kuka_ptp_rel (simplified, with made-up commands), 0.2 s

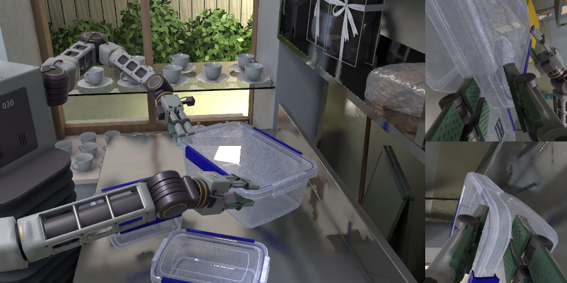R joints 79 22 -78 73 -73 30 -122, 753 119 1038, 40 84 -37, -15 -34 -93, 29. L joints 72 113 -81 136 141 -19 36, 483 324 1041, 71 -60 -36, 29 -21 93, 29. Torso joints 284. Camera 1015 -645 1580, -37 81 -45, 91 41 0

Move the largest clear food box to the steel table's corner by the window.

R: PTP_REL {A1 0.42, A2 -0.52, A3 -0.67, A4 0.27, A5 -0.82, A6 -0.63, A7 1.40}
R: GRIP(0.0)
L: PTP_REL {A1 1.66, A2 1.05, A3 -1.54, A4 -0.29, A5 1.53, A6 -1.31, A7 -1.97}
L: GRIP(0.0)
